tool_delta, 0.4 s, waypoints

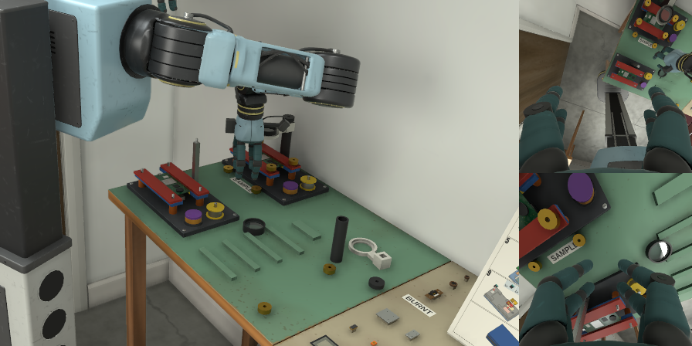R 22 665 1342, 0 100 0, 13 0 -99, 33, tips 19 -24 131, 19 25 131, -19 24 131, -19 -24 131. L -231 321 1449, 0 100 0, 86 0 -50, 112, tips 19 66 131, 19 -66 131, -19 -66 131, -19 66 131. Base. Camera 759, 4 45 89, 100 -8 0

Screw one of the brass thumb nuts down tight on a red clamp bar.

R523456541500501444500t500500500i500500500m500500500r500500500 L500500500500500500500 B500500500
